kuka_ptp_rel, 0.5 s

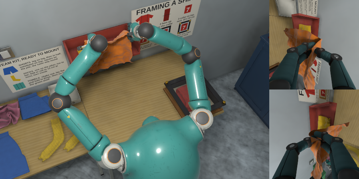R joints 117 45 -48 84 66 -104 -125, 548 -85 626, 76 1 -65, -65 -2 -76, 0, tips 0 -2 141, 12 8 145, -12 6 145. L joints 121 55 -58 86 -105 96 56, 553 128 626, 76 0 -65, 65 0 76, 0, tips 0 3 142, 12 -4 144, -12 -4 144. Torso joints 486. Base. Camera -374 307 1491, 53 -25 -81, -41 -91 1

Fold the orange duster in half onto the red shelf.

; hold
